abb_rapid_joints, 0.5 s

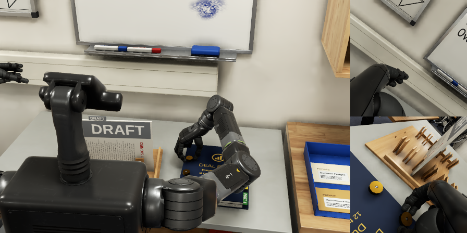R joints 67 30 -45 56 91 -98 -80, 551 -216 928, -1 0 -100, -18 98 0, 25, tips 15 27 124, 24 67 125, 6 67 125, -10 40 66, -22 39 59. L joints 45 46 11 108 65 -77 75, 527 340 1252, 50 -81 -30, -85 -52 -1, 96, tips 15 12 123, 21 -106 124, 4 -106 125, -13 -107 122, -28 -104 102. Torso joints 302. Base. Camera -687 -277 1823, 86 8 -50, 9 -100 -1
T_ROB_R: MoveAbsJ [67.2,29.5,-45.1,55.9,91.2,-97.5,-79.9], vmax, fine, tool0;
T_ROB_R: g_MoveTo 24.8;
T_ROB_R: Set_thumb [15.2,27.0,124.4];
T_ROB_R: Set_index [23.5,66.6,125.3];
T_ROB_R: Set_middle [6.0,67.0,125.0];
T_ROB_R: Set_ring [-9.7,39.8,65.8];
T_ROB_R: Set_little [-21.5,38.7,59.4];
T_ROB_L: MoveAbsJ [45.4,45.7,11.0,107.5,65.5,-76.7,74.5], vmax, fine, tool0;
T_ROB_L: g_MoveTo 96.0;
T_ROB_L: Set_thumb [15.0,12.0,123.1];
T_ROB_L: Set_index [21.1,-105.7,124.2];
T_ROB_L: Set_middle [4.0,-106.2,125.3];
T_ROB_L: Set_ring [-12.6,-106.9,121.5];
T_ROB_L: Set_little [-28.1,-104.4,102.2];
Set_torso [302.3];
Set_base [0.0,0.0,0.0];

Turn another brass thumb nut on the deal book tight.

T_ROB_R: MoveAbsJ [61.5,34.9,-42.1,69.1,87.8,-87.1,-59.2], vmax, fine, tool0;
T_ROB_R: g_MoveTo 3.6;
T_ROB_R: Set_thumb [15.8,37.2,121.8];
T_ROB_R: Set_index [23.1,61.2,123.9];
T_ROB_R: Set_middle [6.0,62.2,123.5];
T_ROB_R: Set_ring [-9.7,40.3,63.3];
T_ROB_R: Set_little [-20.5,39.7,57.4];
T_ROB_L: MoveAbsJ [45.3,45.7,11.1,107.6,65.6,-76.8,74.5], vmax, fine, tool0;
Set_base [0.0,-0.2,0.0];
